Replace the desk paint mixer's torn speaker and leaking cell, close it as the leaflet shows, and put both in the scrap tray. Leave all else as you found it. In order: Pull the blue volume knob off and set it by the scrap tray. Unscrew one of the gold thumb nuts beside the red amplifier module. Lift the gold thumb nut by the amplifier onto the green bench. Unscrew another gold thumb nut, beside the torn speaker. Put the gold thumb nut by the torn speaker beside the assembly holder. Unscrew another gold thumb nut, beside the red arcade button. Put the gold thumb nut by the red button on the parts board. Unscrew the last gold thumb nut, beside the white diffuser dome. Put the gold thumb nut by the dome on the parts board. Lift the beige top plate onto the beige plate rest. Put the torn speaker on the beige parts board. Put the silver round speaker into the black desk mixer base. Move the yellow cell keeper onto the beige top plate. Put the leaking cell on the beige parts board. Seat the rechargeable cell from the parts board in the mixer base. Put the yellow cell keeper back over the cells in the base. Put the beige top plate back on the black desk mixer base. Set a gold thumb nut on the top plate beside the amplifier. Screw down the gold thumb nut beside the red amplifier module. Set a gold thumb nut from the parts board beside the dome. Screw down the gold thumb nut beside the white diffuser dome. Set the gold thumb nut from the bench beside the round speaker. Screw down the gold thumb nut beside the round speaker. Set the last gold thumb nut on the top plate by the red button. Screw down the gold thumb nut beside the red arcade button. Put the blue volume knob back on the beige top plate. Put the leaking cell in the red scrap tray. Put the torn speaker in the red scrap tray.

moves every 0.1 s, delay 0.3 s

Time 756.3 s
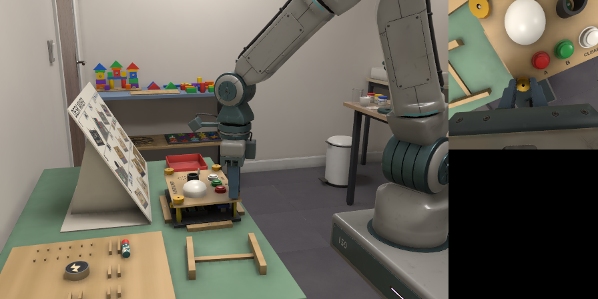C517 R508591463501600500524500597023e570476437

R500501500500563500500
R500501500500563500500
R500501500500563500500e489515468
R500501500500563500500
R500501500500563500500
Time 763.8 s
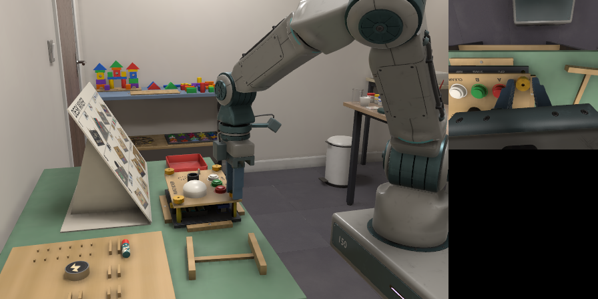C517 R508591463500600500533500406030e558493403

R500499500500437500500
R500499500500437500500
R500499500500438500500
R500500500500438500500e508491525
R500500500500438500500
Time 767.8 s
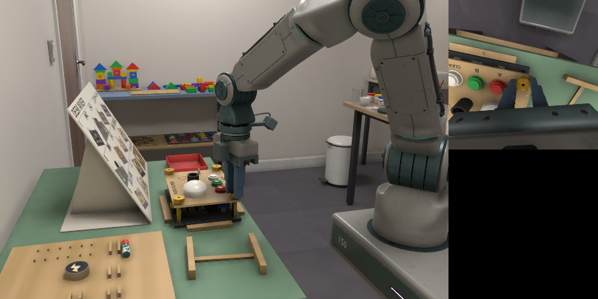C517 R508591463500600499543499410023e560490406

R500500500500538500500
hold
R500500500500502500500
hold
R500500500500496500510
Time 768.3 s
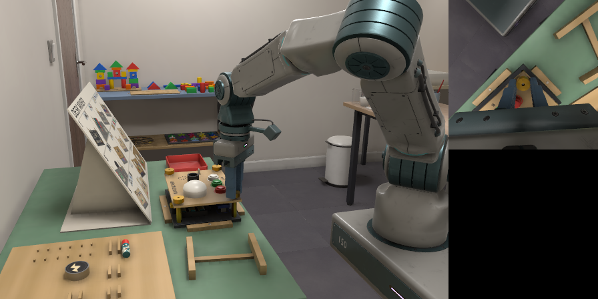C517 R508591463500600500457500410023e553504394

R500500500500475500507
R500500500500452500500
R501500501500440500500e514473524
R501500501500438500500
R500500500500438500500
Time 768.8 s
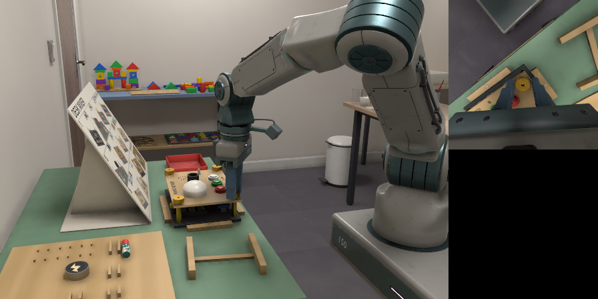C517 R508591463500600500469500405030e554502395

R500499500500437500500
R500499500500437500500
R500500500500438500500
R500500501500438500500
R500500500500438501500e510485530
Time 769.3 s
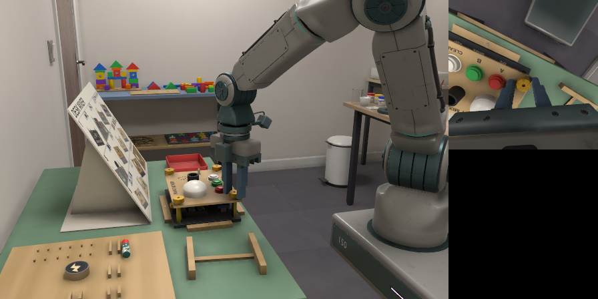C517 R508591463501600499578499438030e561488410

R500499500500438501500
R500500500500438500500
R500500501500438500500
R500500500501438500500
R500499500501438500500
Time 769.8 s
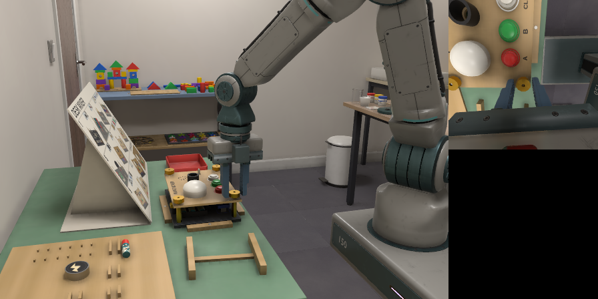C517 R508591463500600499590500544030e567478427

R500499500500437500500
R500500500500437500500e503498512
R500500500500438500500
R500500499500438500500
R500500501500438500500
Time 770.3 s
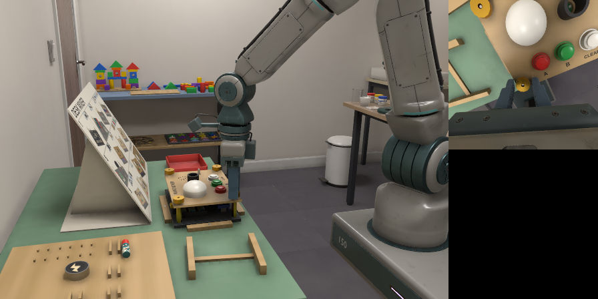C517 R508591463501600500499500600030e570475438

R500500501500437500500
R500500500501437500500
R500500500500438501500
R500500500500446500469
R500500500500487500500
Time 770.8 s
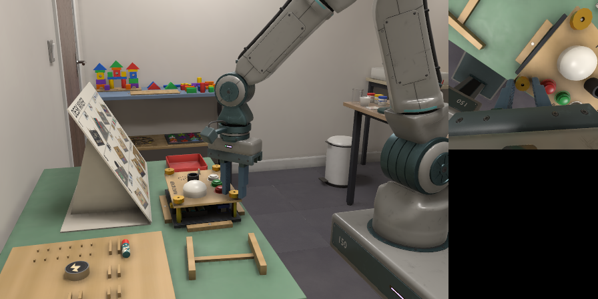C517 R508591463501600500410501543030e571474443

R500500500500533500500e499501493
R499500500500558500500
R499500500500563500500
R499500500500563500500
R499500500500564500500
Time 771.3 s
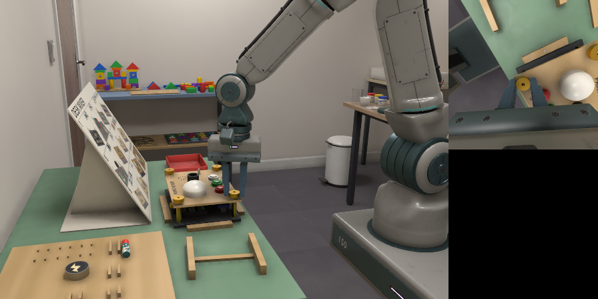C517 R508591463501600500402501522023e572474445

R499500500500564500500e497502488
R499500501500564500500
R499500501500563500500
R499500501500563501500e495504484
R498500501500563501500
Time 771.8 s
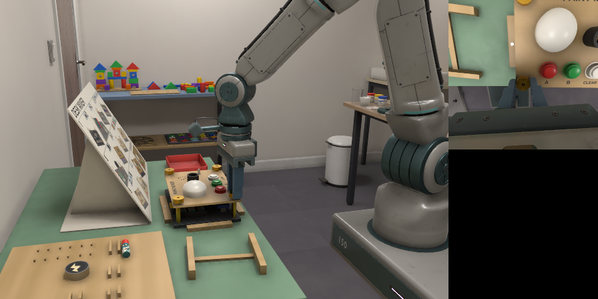C517 R508591463501600500477500597023e571475440

R498500501500564500500
R499500501500564500500
R499500502500563500500e493509475
R499500502500563500500
R499500501501563500500
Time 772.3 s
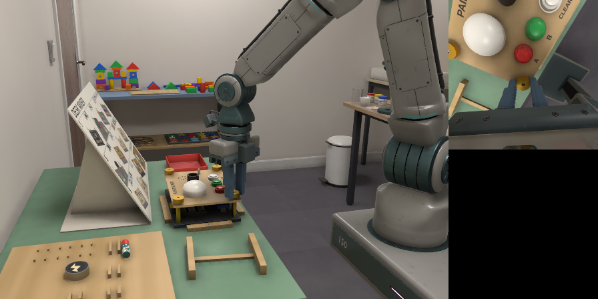C517 R508591463501600499578500563023e568477432

R499500501501563500500
R500500501500563500500e487520463
R500500501500563500500
R500500501500563500500
R500500500500563499500
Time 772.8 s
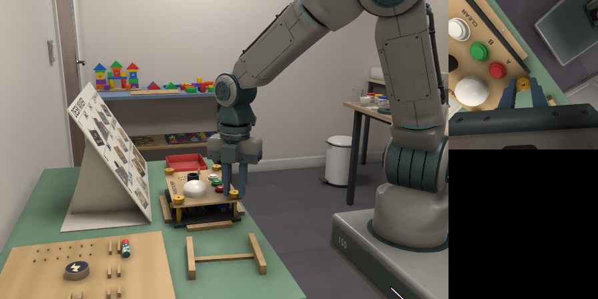C517 R508591463500600499590499457023e564482418

R500500500500563499500
R500500500500562499500
R500500500500558500500
R500500500500537500500
R500500500500515500500
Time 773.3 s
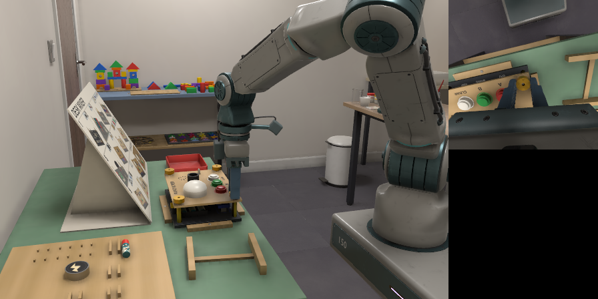C517 R508591463500600499499499400023e557496400

hold
hold
R500500500500475500510
R501500500500450500508
R501500501500438500500
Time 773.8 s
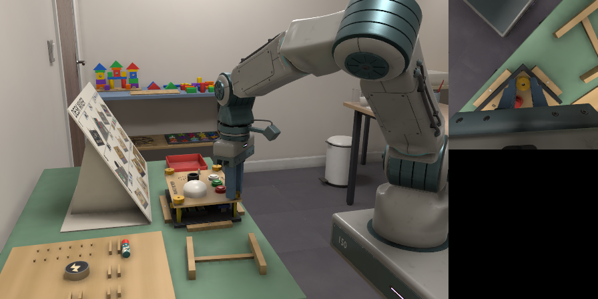C517 R508591463500600499456500410023e553504394

R500500500500437500500e515472527
R499500500500437501500
R500499500500438501500
R501499501500438500500
R500500500501438500500
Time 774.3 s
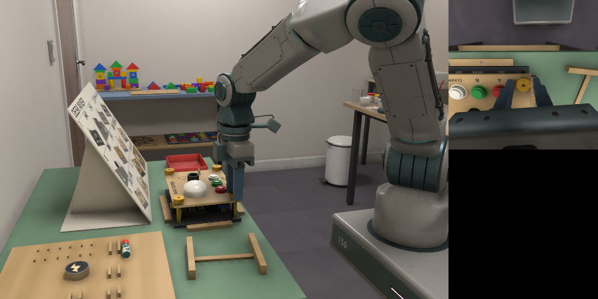C517 R508591463501600499543499410033e558493404

R499500500500437500500
R500500500500437500500e510486529
R500499501500438500500
R500500499500438500500
R500500500500438500500
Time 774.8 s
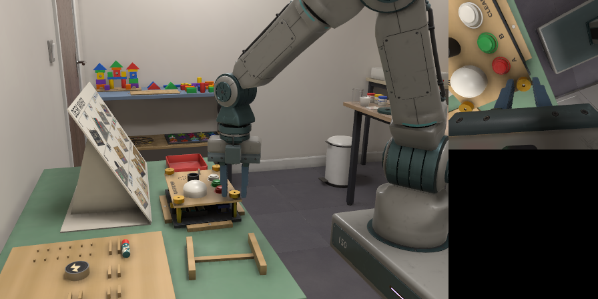C517 R508591463501600499600499501031e565481421

R500500500500438500500
R500499500500438500500e505495516
R500499500500438500500
R500500500500438500500
R500500500500437500500
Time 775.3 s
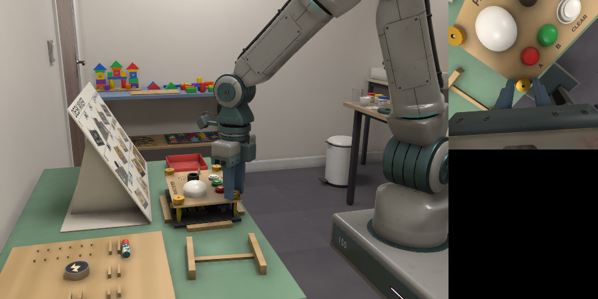C517 R508591463501600500543500590031e569476434

R500500501500437500500
R500500500500438501500
R500500500500438501500
R500500500500438500500
R500500500501437500500
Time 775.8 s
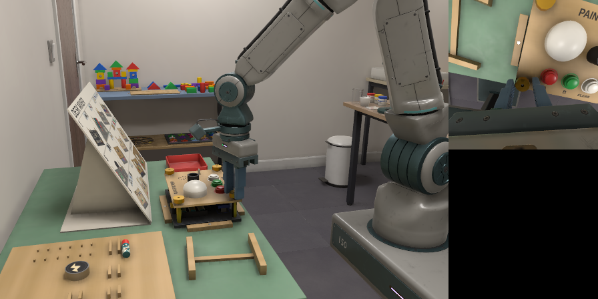C517 R508591463501600500446501584031e570475442

R500500500501445500469e501499503
R501500500500487500500
R499500500500533500500
R499500500500558500500
R499500500500563500500
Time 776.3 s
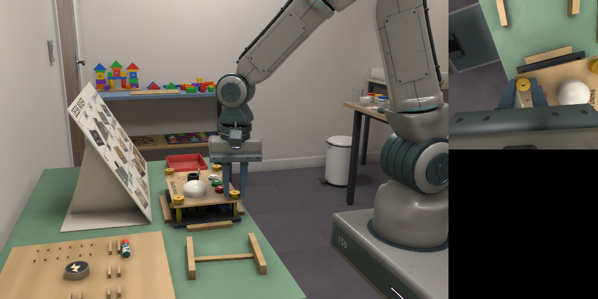C517 R508591463501600500401501488024e572474446

R499500500500564500500
R499500500499564500500e497502488
R499500500499564500500
R499500500500564500500
R499500501500564500500
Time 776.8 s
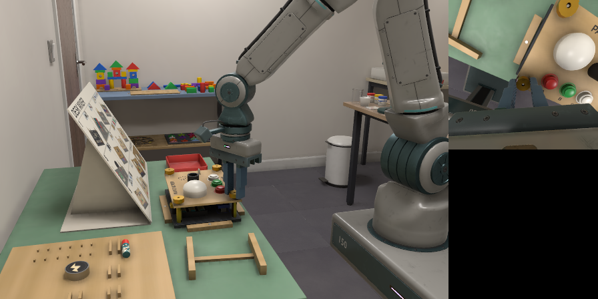C517 R508591463501600500437500577024e571474443

R499500501500564500500e495504484
R499500501500564500500
R499500501500563500500
R499500501500563500500e494507478
R499500501500564500500
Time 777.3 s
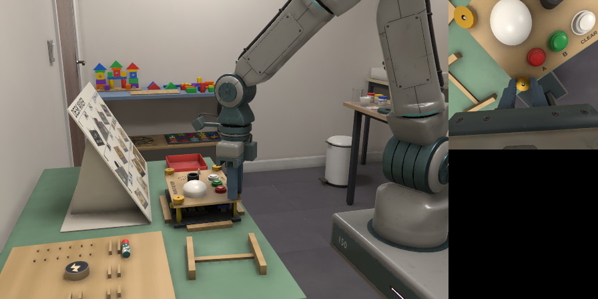C517 R508591463501600500543500590024e569476436

R499500501500564500500
R499500501500564500500e490513469
R499500501500563500500
R499500501501563500500
R500500501501563500500
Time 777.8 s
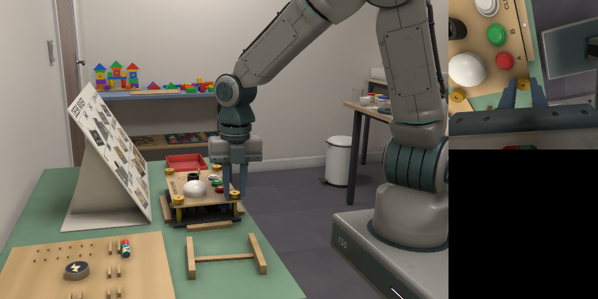C517 R508591463501600499600499500024e566479425

R500500501500561500500
R500500500500547500500
R500500500500531500500e491516481
R500500500500492500500
hold
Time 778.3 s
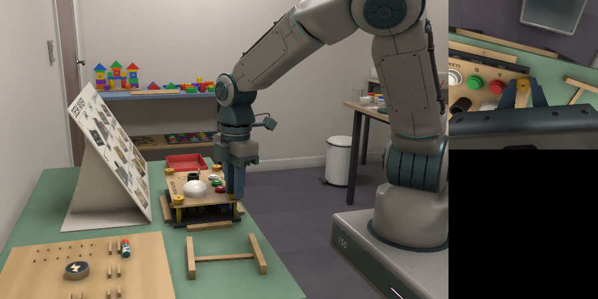C517 R508591463500600499547499412023e561489408

hold
R500500500
hold
R500500500500499500513
hold
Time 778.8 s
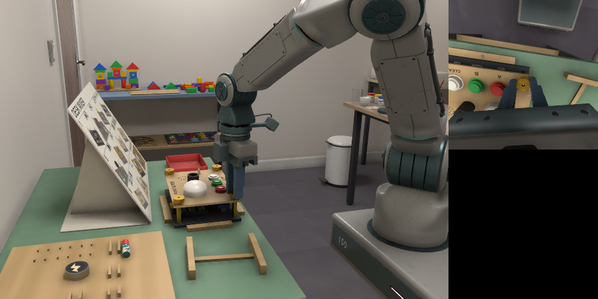C517 R508591463500600500547500412023e560490406

hold
hold
R500497501500495500500
R500488502500481500500
R498480509500468500500
R494478526500463500500
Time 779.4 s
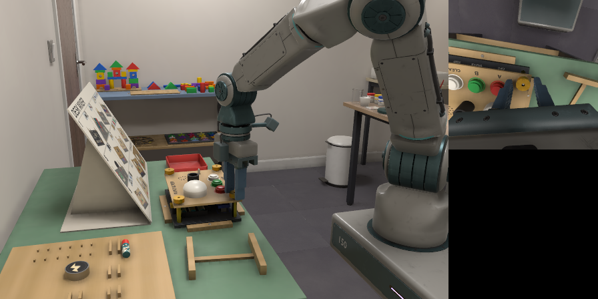C517 R508591463500600500548499412036e560490406

R489482544500462500500
R485487557500459500500
R484492563500455500497
R483497566501454500500
R483502566501454500500
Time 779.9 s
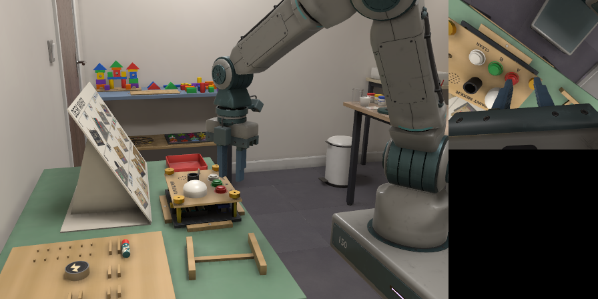C517 R506584470500600499581499442036e562483420

R484509565501453500500e467516545
R485517563500453500500e468520546
R486528557500454501500e470523546
R489535547500458501500e476523542
R493536529501466501500
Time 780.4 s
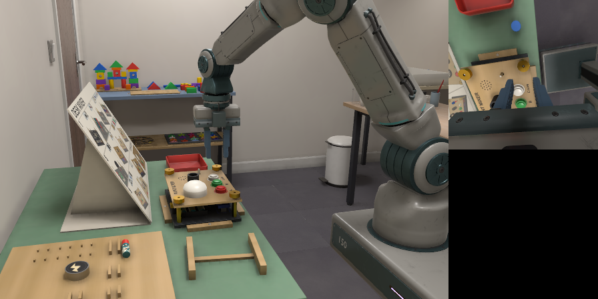C517 R496582506501600499596499527033e546486444

R496530514501476500500
R498517504501488500500
hold
hold
hold
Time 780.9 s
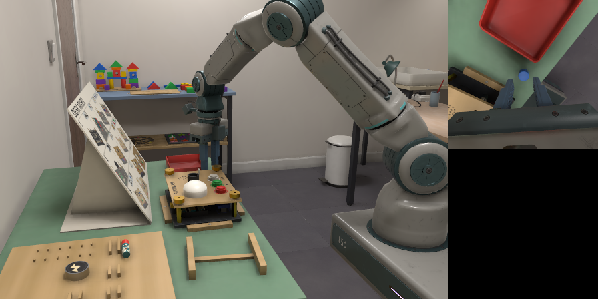C517 R491598526501600499559500581033e535496463

R500506500500500500500
R501513500
R501516500
R500515499
R500509500
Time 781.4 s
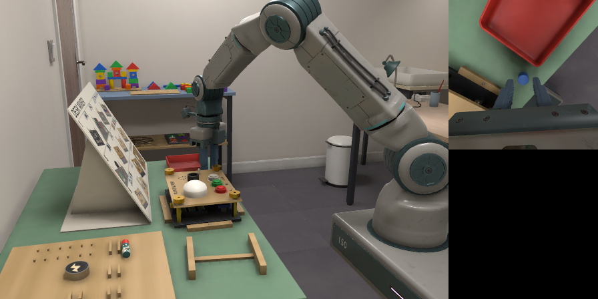C517 R491600526501600500557500582033e534497464

hold
hold
R501500499500500500467
hold
R500500500
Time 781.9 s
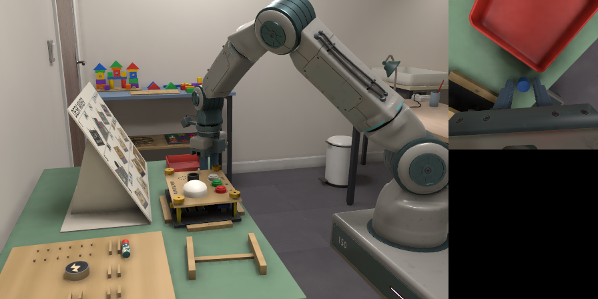C517 R491606526501600500557500582033e532500465

hold
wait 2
R500491500
R500482499500499500500
R500475497500493500500
R499473493500485500500
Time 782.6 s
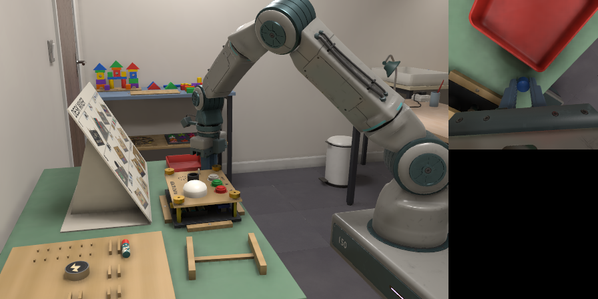C517 R491606526501600500557500582021e532499465

R495470480500474500500
R492467466500465500500
R489470456500460500500
R489477455500460500500
R491489462500467500500
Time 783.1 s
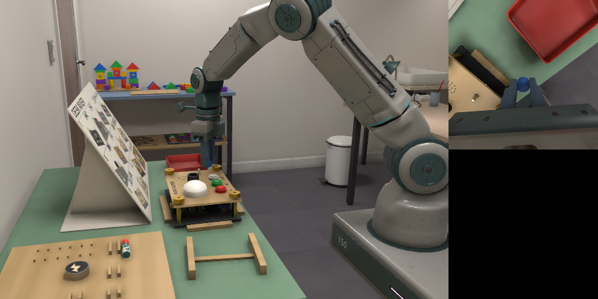C517 R490592520501600500532500595021e539493462

R494498472500477499500
R496502486499488500500
hold
R500500500500499500500
hold
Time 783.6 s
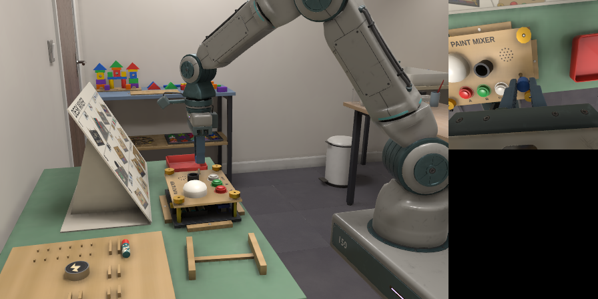C517 R486585501501600500476500597021e548485455

hold
hold
R500502500
R500504500
R500505500
R501505500
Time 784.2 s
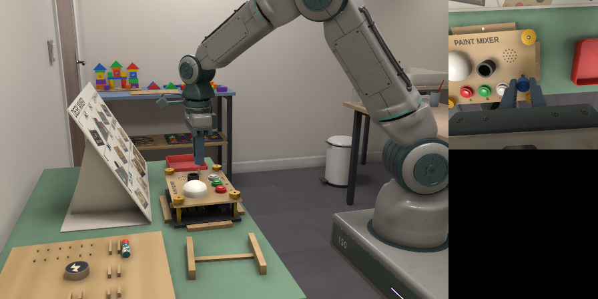C517 R486585501501600500474500596021e548485455

R501504500
R500504500
R500504500
R500504500
R500503500e497502497
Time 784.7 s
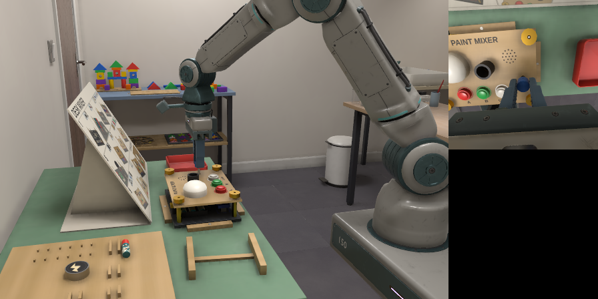C517 R486587501501600500474500596021e548485456

R500502500
R500503499
R500504500
R500505500
R500504500
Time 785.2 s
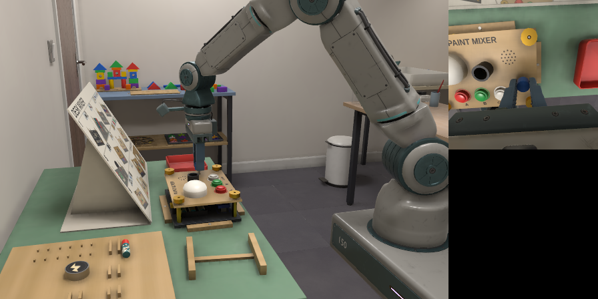C517 R486589501501600500474500596021e546486455

hold
R500501500
hold
hold
R500502500
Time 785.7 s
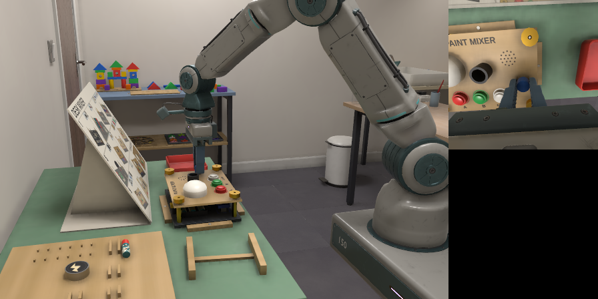C517 R486591501501600500474500596021e546487455

R500503500
R500504500
R500505500
R500507500
R500509500
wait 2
R500504499
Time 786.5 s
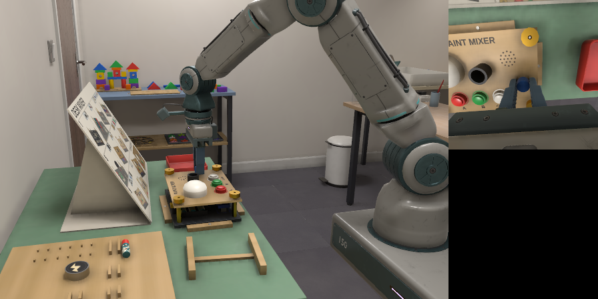C517 R486592501500600500474500597021e545487455

R500500499
R500499500
hold
hold
R500499500500500500513
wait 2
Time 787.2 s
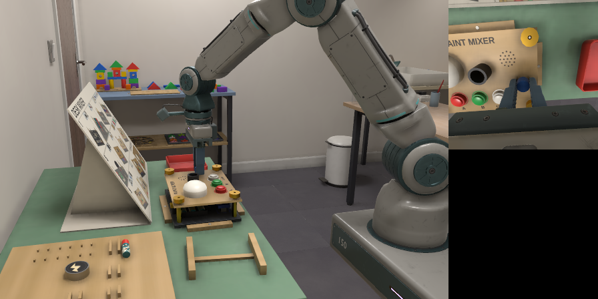C517 R486592501501600500474500596021e545487455

hold
R500495500
R500486500
R497479492
R491478478
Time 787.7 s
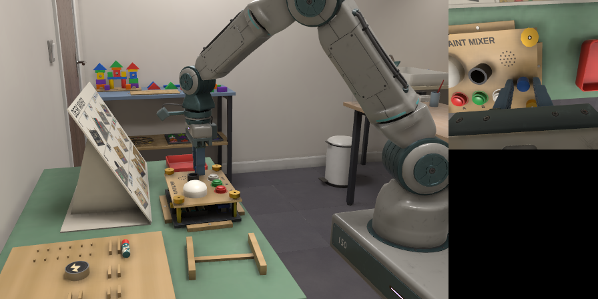C517 R486591501501600500474500596034e545487455

R484483462
R478489448
R474495440499500500526
R473500436
R473504437
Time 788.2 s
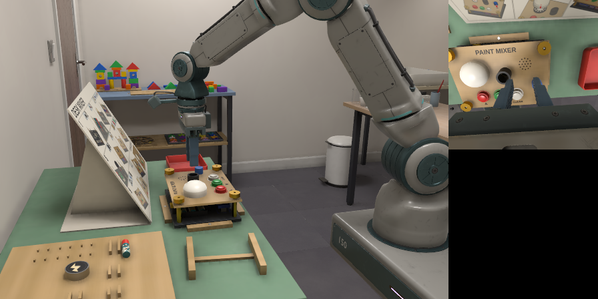C517 R481582490501600500474500596034e549484451

R473506437
R473509438e486514472
R473512438
R474517439
R476521443500499500500
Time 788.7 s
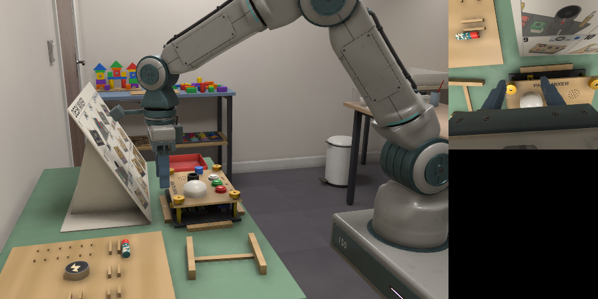C517 R468583457501600500474500596060e546487439

R481525453
R487527468
R493521484
R497510495
hold
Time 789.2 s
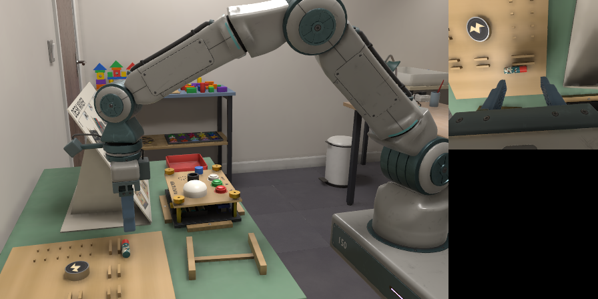C517 R457594429501600500473500596060e537498426

hold
hold
hold
R501506500
R501512500
R501515499
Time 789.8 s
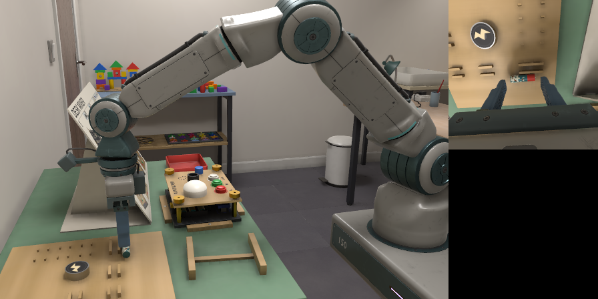C517 R455598427501600500473500596060e534501424

R500513499
R500508500
R500503500
hold
R500502500500500500460
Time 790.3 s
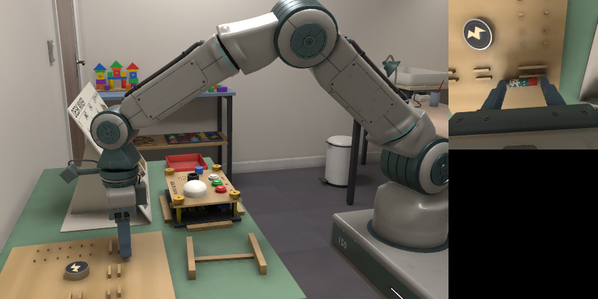C517 R456603426501600500473500596060e533502423

R500502500500500500460
R500502500499500500460
R500502499499500500490
R500502499500500500490
R500502499500499500490
hold
